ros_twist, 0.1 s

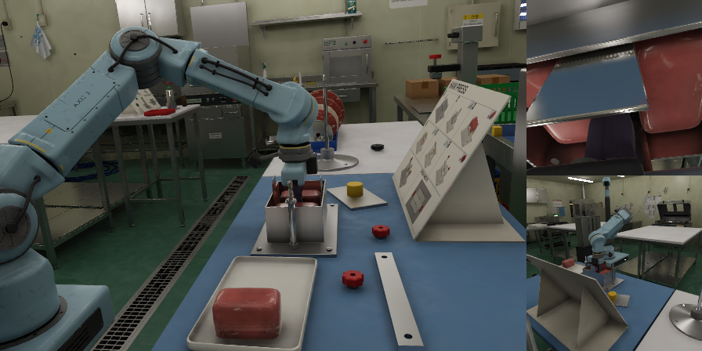R 373 -452 65, 0 0 -100, -100 0 0, 0. Camera -492 -551 364, 95 19 -27, 17 -98 -8

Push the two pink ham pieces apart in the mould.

twist: {linear: {x: 0.044, y: 0.002, z: -0.010}, angular: {x: 0.00, y: 0.00, z: 0.00}}
gripper: {position: 0.013}
